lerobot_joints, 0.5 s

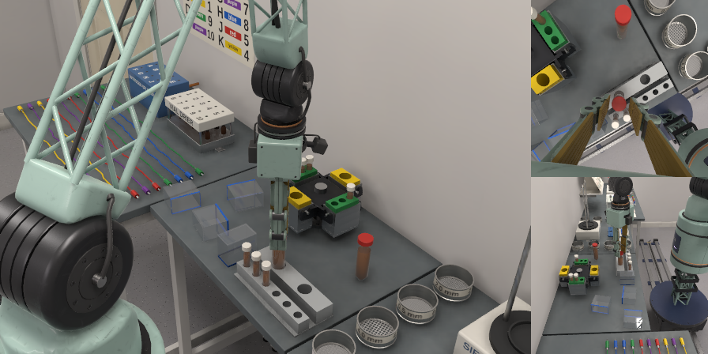R joints -22 35 137 -1 8 -117, 509 190 132, 0 0 -100, -64 -77 1, 45. Torso joints 155. Camera -90 -620 913, 48 69 -54, 82 -57 1
{"j1.pos": -21.7, "j2.pos": 34.9, "j3.pos": 137.3, "j4.pos": -0.9, "j5.pos": 8.0, "j6.pos": -117.5, "grip.pos": 26, "t1.pos": 155.5}

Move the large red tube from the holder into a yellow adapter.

{"j1.pos": -21.7, "j2.pos": 34.5, "j3.pos": 137.3, "j4.pos": -1.0, "j5.pos": 8.5, "j6.pos": -117.5, "grip.pos": 14, "t1.pos": 155.5}
